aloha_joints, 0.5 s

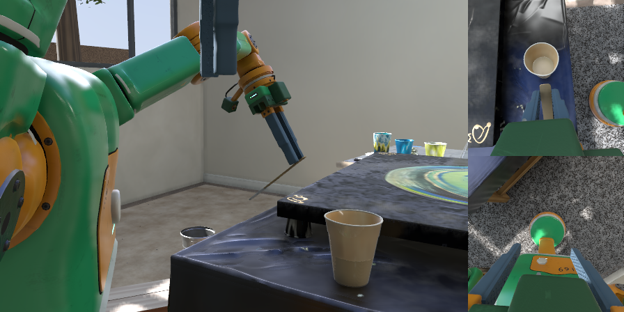R joints 163 -9 -111 55 -13 110 -116, 226 36 367, 0 0 -100, 0 -100 0, 80. L joints 120 24 104 43 82 101 76, 425 393 219, 38 -34 -86, -67 -74 -1, 17. Torso joints 662. Camera 166 -354 347, 19 97 -16, 98 -19 0
[2.090, 0.426, 1.813, 0.758, 1.432, 1.759, 1.323, 0.22, 2.850, -0.151, -1.940, 0.968, -0.231, 1.917, -2.025, 1.00, 0.662]

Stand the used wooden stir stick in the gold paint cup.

[2.161, 0.337, 1.946, 0.888, 1.635, 1.622, 1.464, 0.16, 2.850, -0.150, -1.940, 0.969, -0.231, 1.917, -2.025, 1.00, 0.662]
